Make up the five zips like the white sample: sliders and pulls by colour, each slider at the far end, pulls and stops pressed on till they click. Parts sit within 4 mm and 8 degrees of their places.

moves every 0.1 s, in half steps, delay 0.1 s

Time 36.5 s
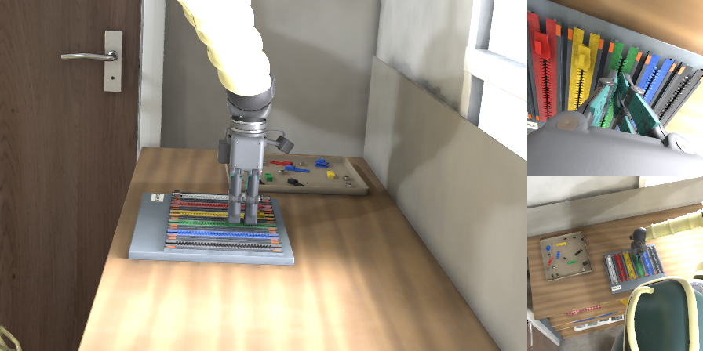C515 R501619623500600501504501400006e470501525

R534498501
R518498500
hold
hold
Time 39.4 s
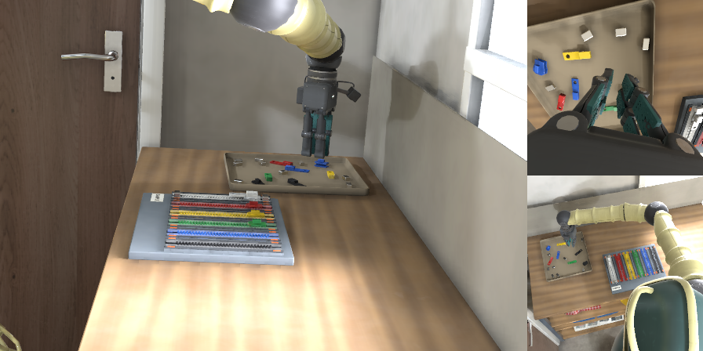C515 R539609728498600500457499410018e499523619

R537510625502514496500e478514642
R531522608500508496500
R525532584500504496500
R516534551
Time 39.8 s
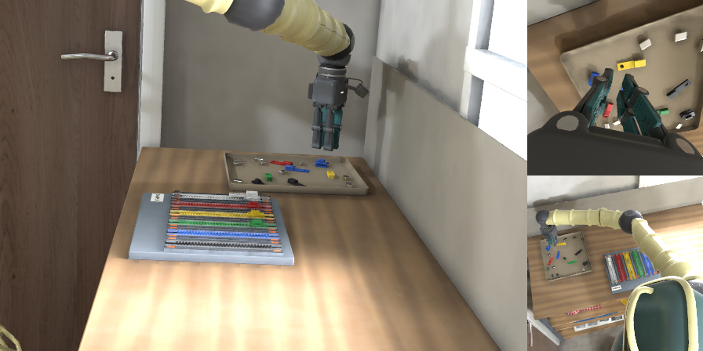C515 R546612749499600499450498413018e493526649

R508532521
R504522502502500498500
hold
hold
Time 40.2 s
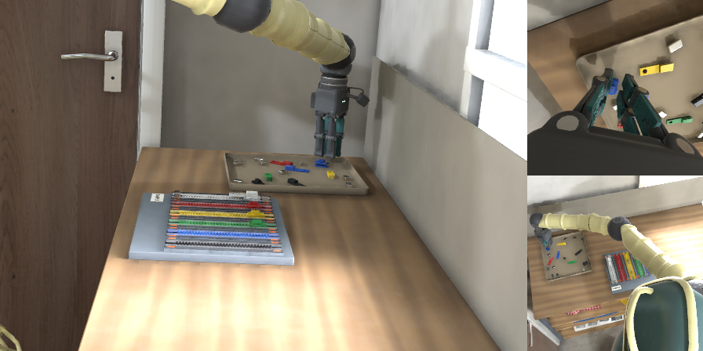C515 R547618754500600500450500413018e490528654

R500500500
hold
R500508500
R500514502500498500500
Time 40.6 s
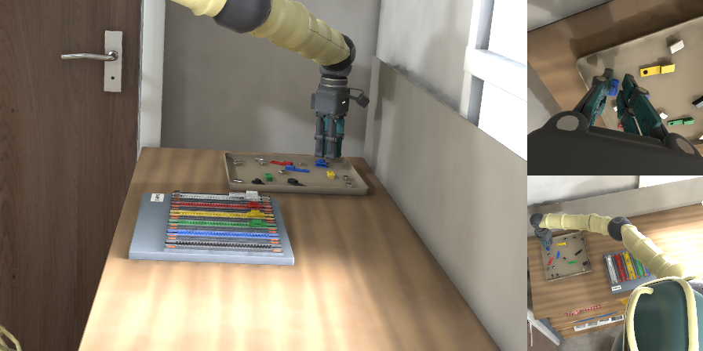C515 R547618754500600500450500413018e490528654

R500516502
R500514502
R498512500
R498508500
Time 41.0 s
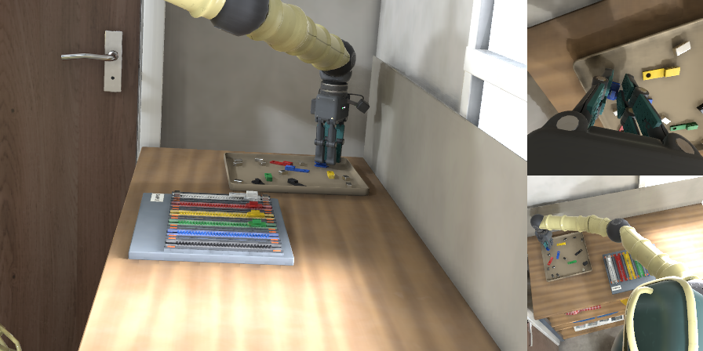C515 R547622754500600500451500413018e489529655

hold
hold
R500504500500500500491
R498504500500500500491
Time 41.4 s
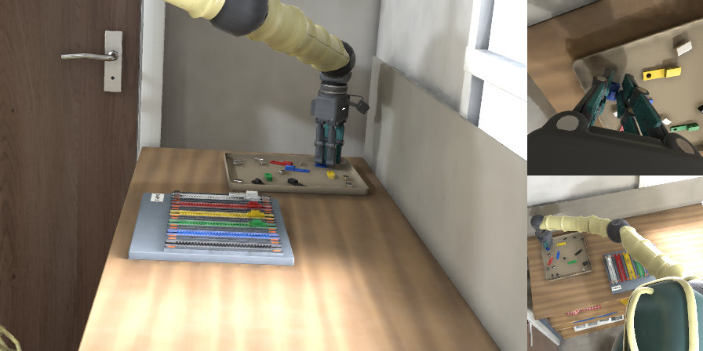C515 R548622755500600500451500413018e489529655

R498504500500500498491
R498504500500500498490
hold
hold
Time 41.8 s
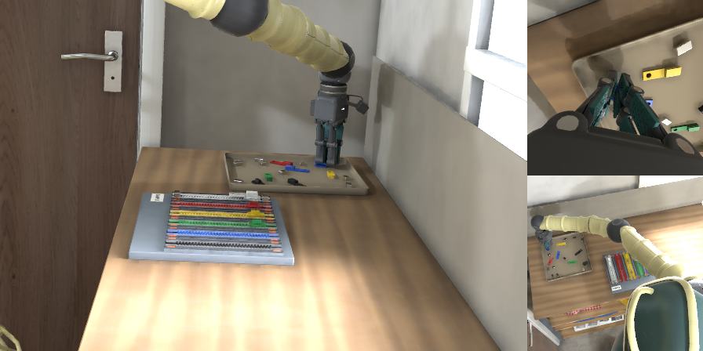C515 R547622754500600500451500413006e489530655

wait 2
R500482500
R497460494
R486444473
R467446447500498502500
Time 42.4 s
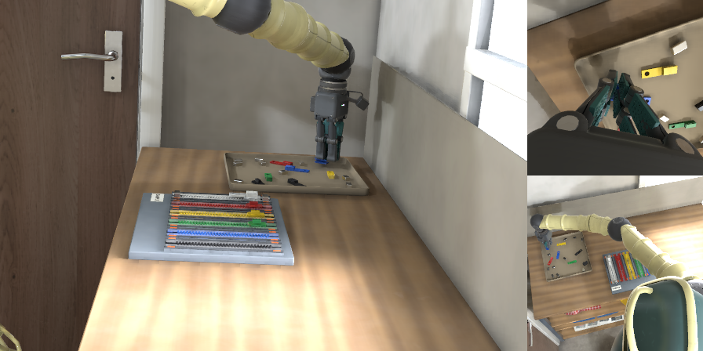C515 R546615752501600500451501413006e493526649

R450460414500494502500e533488375
R439476393500490502500e528494357
R432490381498486504500e517494352
R427496378498484504500e510490361
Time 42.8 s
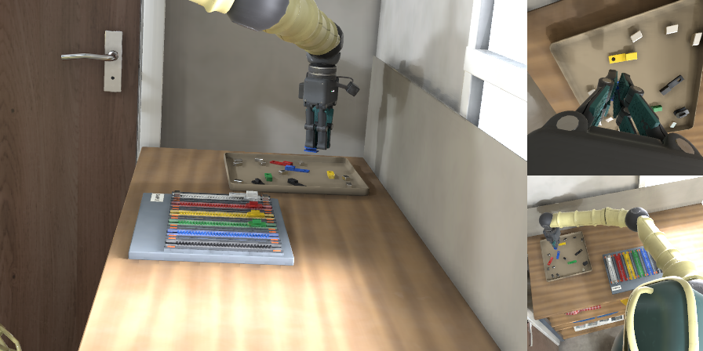C515 R534609731501600501457501410006e499524619

R427498378498484502500e500492363
R427500378498484502500
R427502378498486504500
R427502378498486504500e481484377
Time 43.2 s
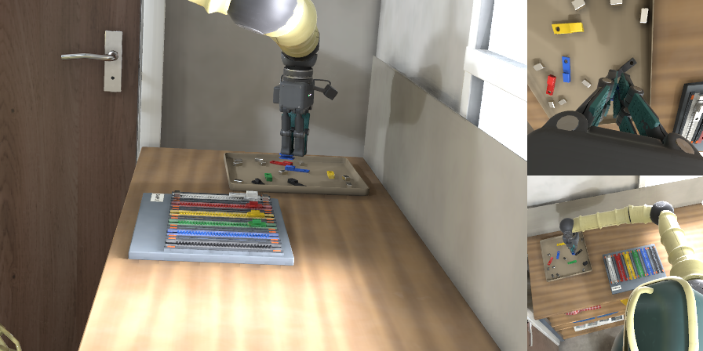C515 R519609705501600500467501405006e498520591

R427500378498484502500e475484378
R427500378498484502500e470482382
R427502378498484502500e466474384
R427500380498484502500e460472387
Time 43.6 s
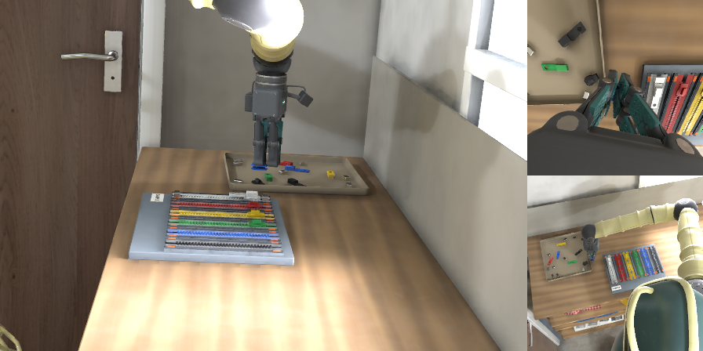C515 R505609682501600500477501403006e492516565

R427502380498484502500e454470387
R427502378498484502500e448468390
R427500378500484502500
R427500378500486502500
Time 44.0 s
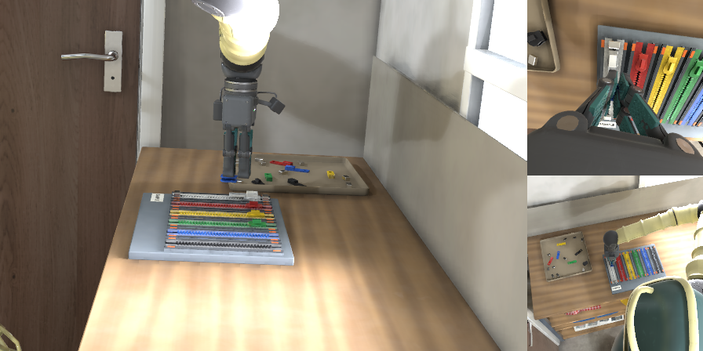C515 R490609656501600500489500401006e481509541

R429500380498486500500
R427502380498484500500
R430504382498486502500
R432506385500490502500
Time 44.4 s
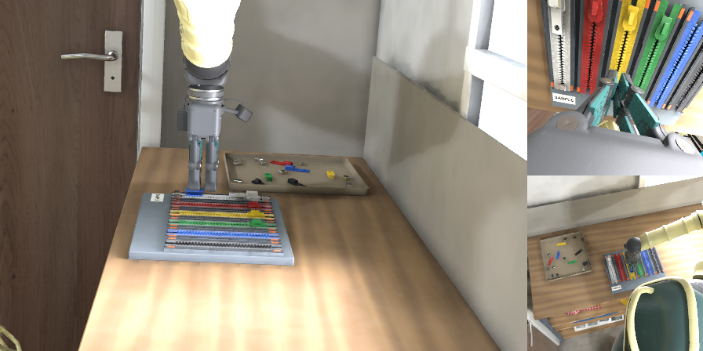C515 R475609630501600500500500400006e466498520

R439512399500494502500
R451518418
R468524449
R484524473
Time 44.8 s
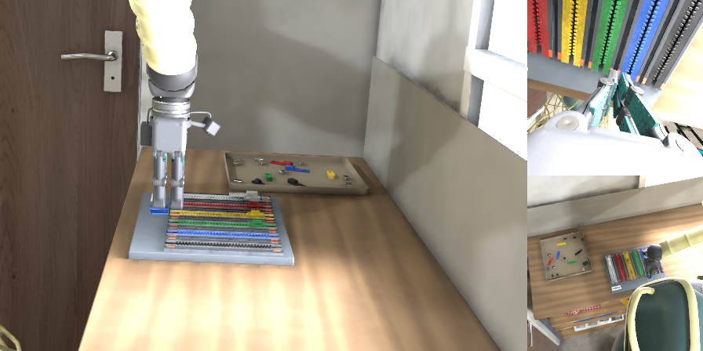C515 R463612610500600501504501400006e454490509

R493516489
R498506498
hold
hold
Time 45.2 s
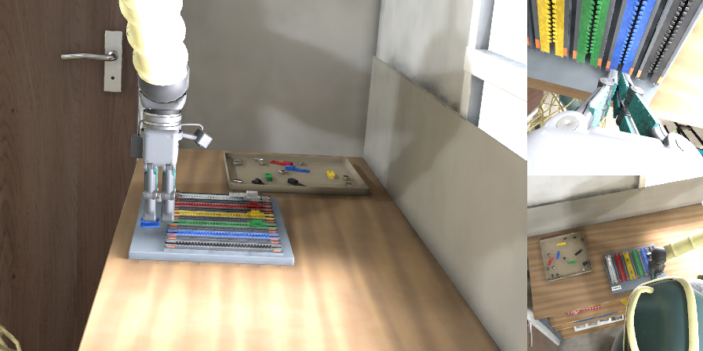C515 R461615608500600500504500400006e454490509

R500508500
R500516498
R500518498
R500516500
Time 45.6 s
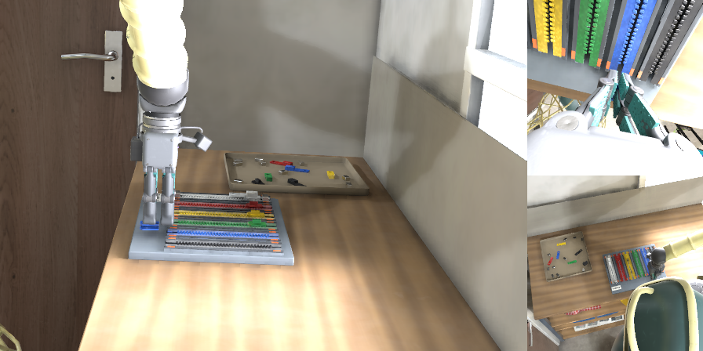C515 R461618607500600500504500400006e455491510

R500510500
R502504502
R512502503
R528502504
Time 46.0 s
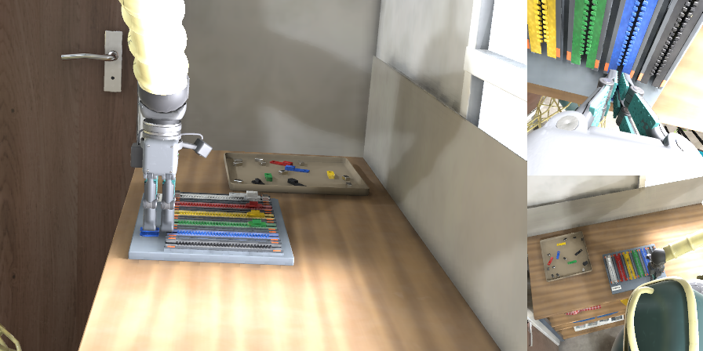C515 R462619607499600500503500400006e456492510

R550502502
R564502503
R575502504
R579502503
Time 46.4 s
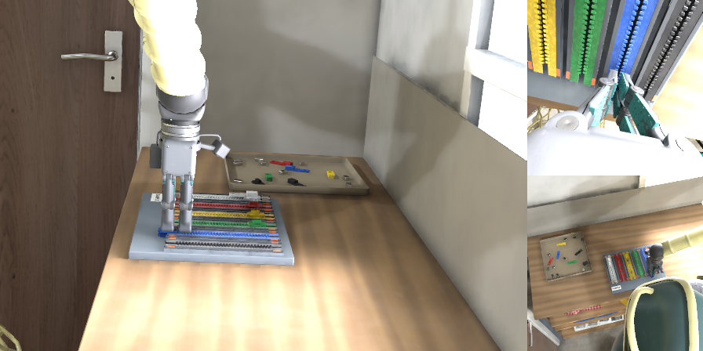C515 R473619608499600500504500400006e457492512

R581500503
R581500503
R579500503
R577498503
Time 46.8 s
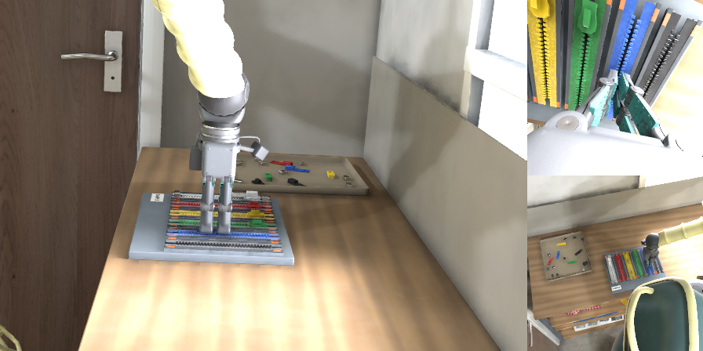C515 R490619609499600501503501400006e461494515

R573498504e515512517
R566498502e511516513
R550498502e509512509
R534496501e509504509
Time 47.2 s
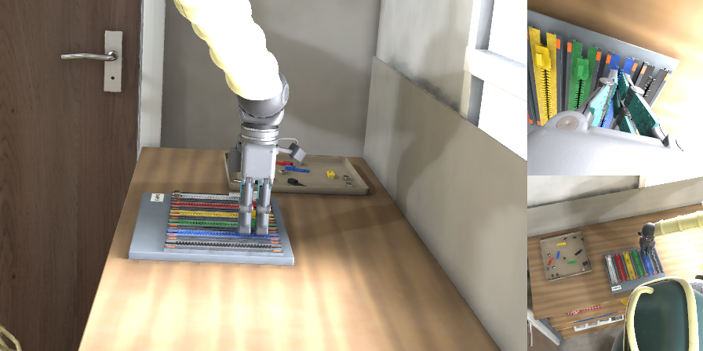C515 R505619609499600501504501400006e464496518

R518496500
R504498500498498498500
hold
hold
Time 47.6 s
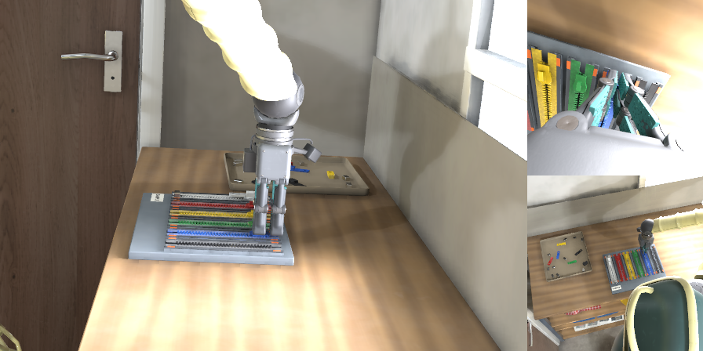C515 R508619609500600500504500400006e465496518

R500498500500500500514
R500498500500500500512
hold
R498498500
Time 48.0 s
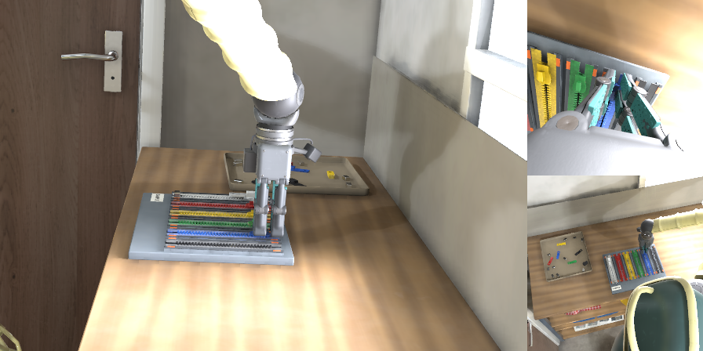C515 R509619609500600500504500400018e464496518

R498496502
R498480504
R499466508
R496462526500502500500
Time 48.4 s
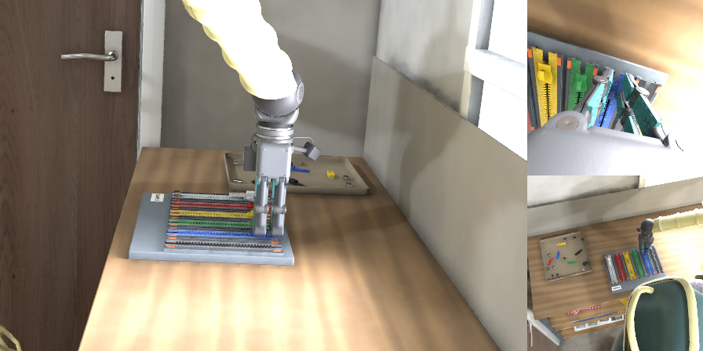C515 R509616610500600500504500400018e464495518

R494466549500506500500
R497474577500520500500
R496482599500534500500
R494488617500544500500
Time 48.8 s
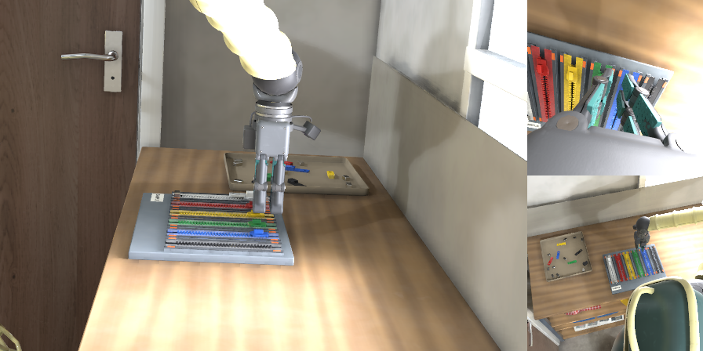C515 R508610622500600500494500400018e470498524

R493494625500550500500e559546579
R491496629500552500500e558552587
R491498631500552500500e556550594
R493500631500554500500e555544602
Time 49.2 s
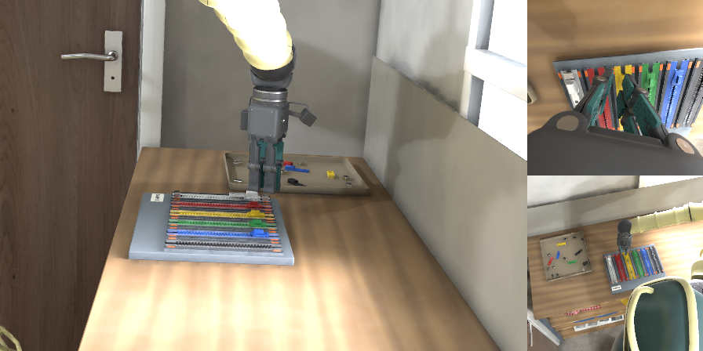C515 R506609649500600500458500409018e483508543

R493500631500554500500e549544604
R493498631502554500500e543542609
R493500629502552500500e537540609
R493506627500548498500e531540610
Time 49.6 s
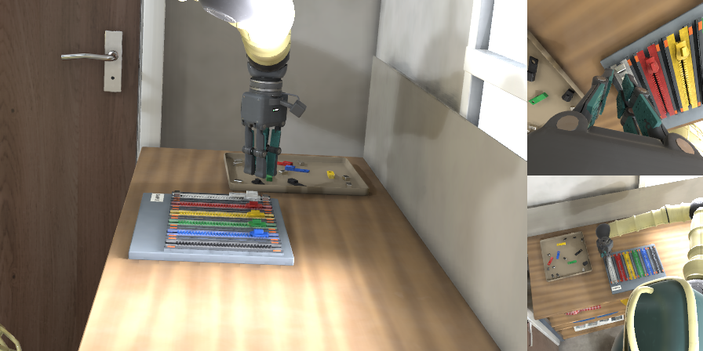C515 R505609677499600500425499433018e492517566

R492514621500542498500e523542608
R493522603502528500500e514538593
R495528577502512500500e508530576
R498532544e502524546
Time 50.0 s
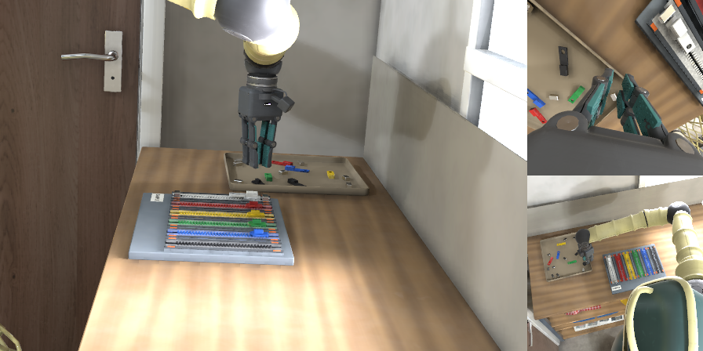C515 R504614703499600499411499455018e496525587

R500530520
R500518504
hold
hold
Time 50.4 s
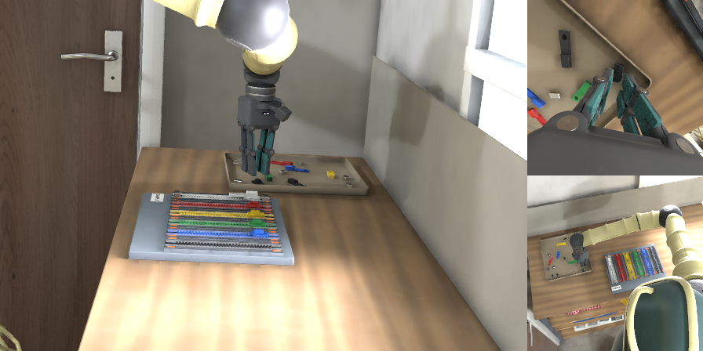C515 R504618705500600500411500455018e496528590

hold
hold
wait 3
R498508500500498500500
R500516500500496500500
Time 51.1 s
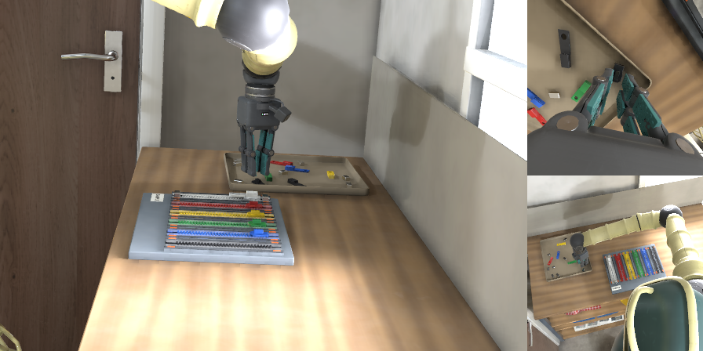C515 R504618705500600500411500454018e496528590

R500518500
R500514500
R500512500
R500508502
